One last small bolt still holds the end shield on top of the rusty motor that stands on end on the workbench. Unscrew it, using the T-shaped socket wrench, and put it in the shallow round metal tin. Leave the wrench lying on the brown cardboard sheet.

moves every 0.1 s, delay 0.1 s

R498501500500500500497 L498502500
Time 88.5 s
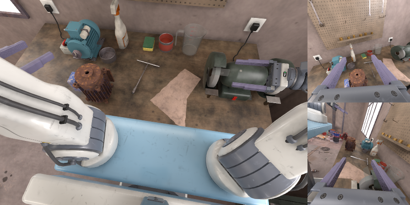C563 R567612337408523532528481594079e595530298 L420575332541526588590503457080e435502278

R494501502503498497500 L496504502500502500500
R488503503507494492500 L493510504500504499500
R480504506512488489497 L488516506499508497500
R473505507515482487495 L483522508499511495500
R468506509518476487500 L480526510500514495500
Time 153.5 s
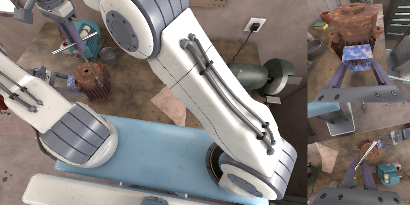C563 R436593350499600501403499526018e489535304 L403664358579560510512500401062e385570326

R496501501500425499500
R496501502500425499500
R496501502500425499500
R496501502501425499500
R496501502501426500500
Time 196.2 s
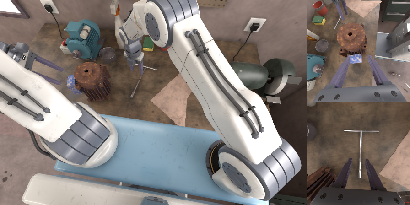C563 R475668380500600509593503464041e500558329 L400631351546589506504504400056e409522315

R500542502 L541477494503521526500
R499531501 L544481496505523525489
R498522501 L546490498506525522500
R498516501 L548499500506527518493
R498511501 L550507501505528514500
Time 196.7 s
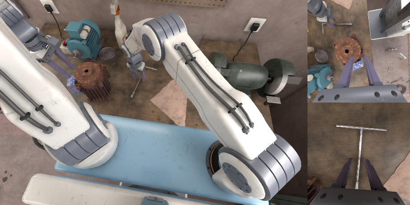C563 R475682380503600509594500466041e498569331 L418623349513599502471505404026e434507306

L549513502504527511500
L540520502502523508500
L528526501499518505500
L516526500497511502500
L507521499
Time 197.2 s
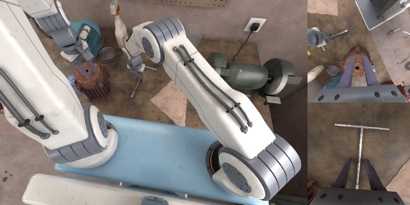C563 R475684381503600509594500466041e498570331 L434629350500600503441502419026e442507309

L502513500498502499500
hold
hold
hold
L498502500
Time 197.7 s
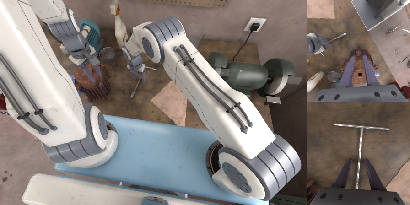C563 R475684380503600509594500466041e498570331 L436633349500600501439501421026e442508312

hold
L498505500
R499501501499500499500 L498510501
L499516501499500500500
L499519501
R498502501 L499519501
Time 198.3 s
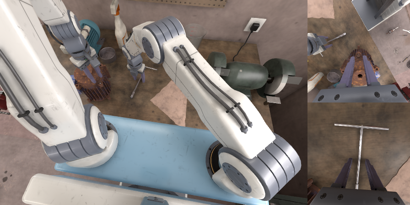C563 R475684380503600508594500466041e498570331 L436637349500600500439500421026e441510316

L498516501
L498514501
L498511501
L499509500
hold
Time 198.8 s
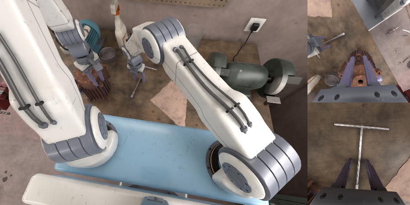C563 R475684380503600508594499466041e498570331 L436642350500600500439500421026e440513321

L499503500
hold
R498501501500500500460 L498501500500500500474
hold
hold
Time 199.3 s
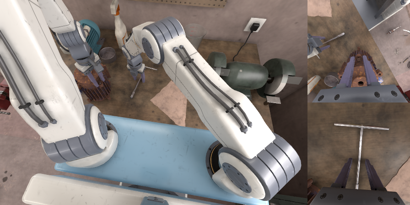C563 R475684380503600508594500466024e498570331 L436643350500600500439500421009e440513321

hold
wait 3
R499498501 L498500501
R499495501 L498498501
R500492501 L498496501
R500489501 L498492501
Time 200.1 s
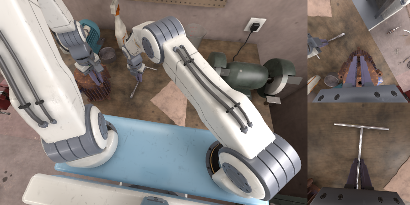C563 R475682380503600508594500466008e499569331 L436642350500600500439500421009e440513321

R502485500 L498488500
R505479500 L499485500
R508477499 L499486500
R511477499 L499486500
R511479498 L499484500
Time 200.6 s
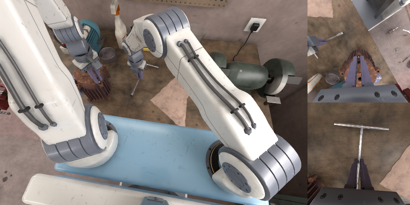C563 R478675380503600508594500466008e501561330 L436637350500600500439500421009e441510316

R510483499 L498486500
R507490500 L498491500
R503495501
L498499500
hold
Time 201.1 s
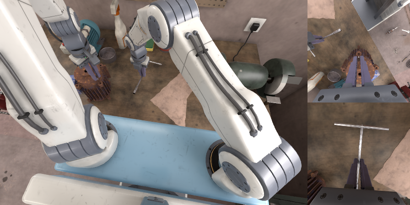C563 R481670379503600508594500466008e502556330 L436633350500600500439500421009e442508312

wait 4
L499501501
hold
hold
R503500499500509501500 L500497506502501501500
R507500497500519502500 L501493512504502501500
R512499495499530503500 L502490521505503502500
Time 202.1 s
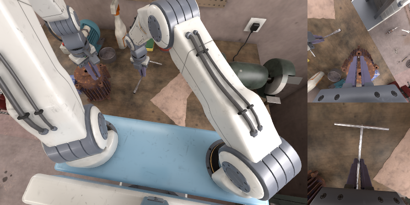C563 R482670379503600508592500461008e503555330 L436632351499600501439500421009e443508311

R515499494499535504500 L501489529506503502500
R518499493498540504500 L499492536506502502500
R521498492498543503500 L497496540506502503500
R524498490498546503500 L495500543505502503500
R525498490498548503500 L494503544504501504500
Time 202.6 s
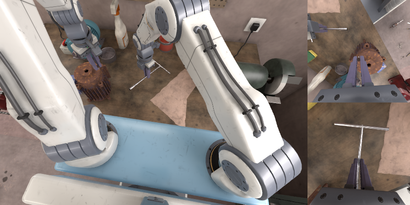C563 R490669376501600504555503417008e508551331 L437628365496599509436504424009e444509314

R526498490498551503500 L494504545504501504500
R526498489497553503500 L494504545505500505500
R527498489497555502500 L493504545505500505500
R527498489497556502500 L493505545505500505500
R527498489497557502500 L493507544505500505500
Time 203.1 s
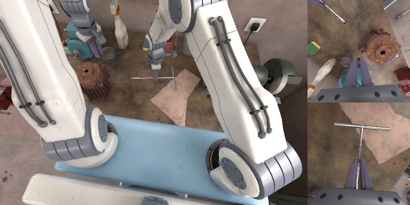C563 R501668371499600501485501401008e515546331 L435629383489598515435505424009e445515324

R526499489497557502500 L492510543504499505500
R526500488497557501500 L492516541503499504500
R526501487497557501500 L492521539502499504500
R526502486496557500500 L492526536502498504500
R526503486496556500500 L492528534502498505500
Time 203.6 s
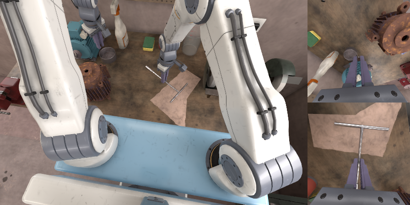C563 R511668367496600500423497436008e522542331 L433635398484597518436504424009e445524335

R525503486496555500500 L492529533502498505500
R525504486496553500500 L492530533502498504500
R525504486496552499500 L492530532502498504500
R525505486495550499500 L492531532502498504500
R523508487495547499500 L492532531502499504500
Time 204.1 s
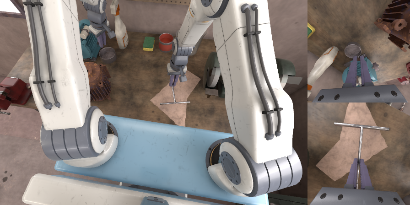C563 R522669361495600498400495506008e529540332 L430646411477595520438502422009e445537347

R520511488495543498500 L493533529503499503500
R515515490496537498500 L494534523502499503500
R510516493496532498500 L495534517
R507516494497522499500 L496531510500499501500
R504514496497512499500 L497526506499500500500
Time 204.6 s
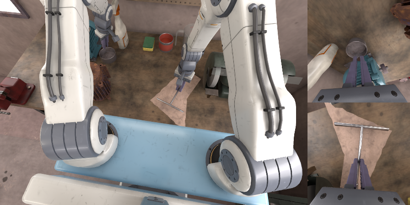C563 R529674356495600495418499558008e533543334 L428659420473594521439501421009e446551354

R502510498 L498518502499500500500
L499510501
hold
hold
hold
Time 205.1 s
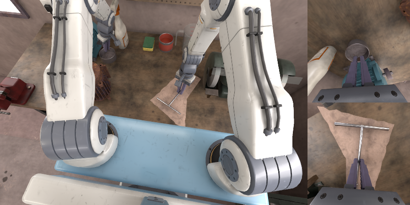C563 R530677355495600493423500563008e533545335 L428664421473594521439500421009e446555355

R499500500 L498513502
L497525503
L496538505
L496542506
L496537505
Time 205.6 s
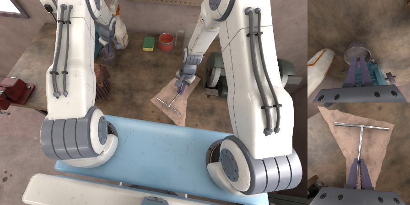C563 R530677355495600493422500563008e533545335 L428674422473594520439500421009e445563358

L497528504
R498503500500501500500
R498506500 L499508502500500499517
R499510500
R499512500
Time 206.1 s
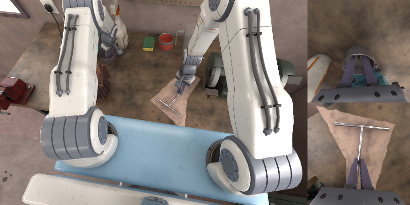C563 R530680355495600493423500564008e533546336 L427680423473594521439500421026e445569359

R499512500 L498502501500500500500
R499511500
hold
R499504501 L499501501
hold
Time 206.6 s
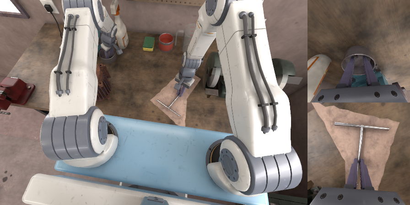C563 R530683355495600493423500564008e533550338 L427680423473594521439500421026e445569359

hold
R498500501500500500500
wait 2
R499500501
hold
R499501501500500500524 L499499501
L499495501
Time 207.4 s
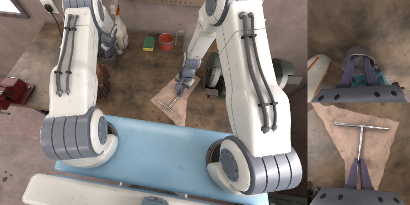C563 R530683355494600493423500564013e533550338 L427680423473594521439500421026e445569359

L500489500
L500482500
R499497500 L501475499
R499490500 L502469499
R498479501500500500504 L503466497
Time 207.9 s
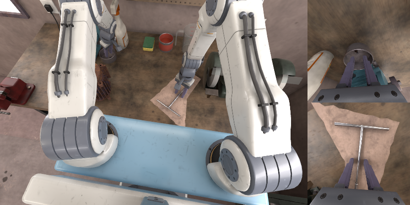C563 R530682355494600493423500564032e533549337 L428672423473594521439500421026e445562358

R497467501 L504464496
R495458500 L504463495
R492451500 L505463494
R490449499 L505464494
R488448500 L505466494
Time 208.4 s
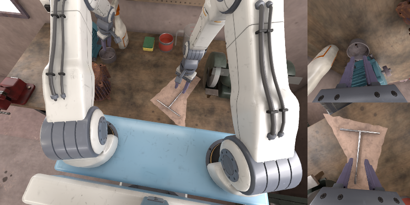C563 R528663355494600494423499564036e533535329 L430656420473594521439500421026e447549353

R489452499 L505470495
R490459499 L504475496
R492470499 L502482497
L501490499
R497493500
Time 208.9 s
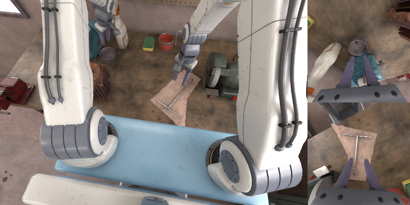C563 R525650355494600494423499564036e532525320 L432647419473594521439500421026e448542349

hold
hold
hold
hold
hold
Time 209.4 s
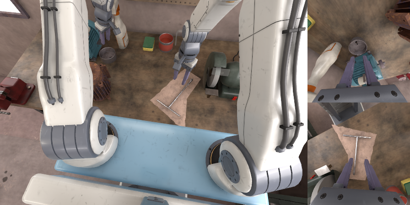C563 R525649355494600493423500564036e532524320 L432647419473594521439500421026e448542349

hold
hold
hold
hold
hold
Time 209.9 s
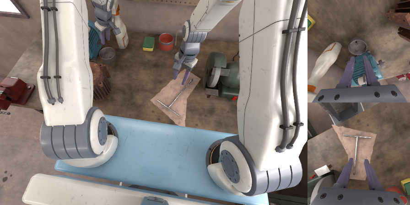C563 R525649355494600493423500564036e532524320 L432647419473594521439500421026e448542349

done
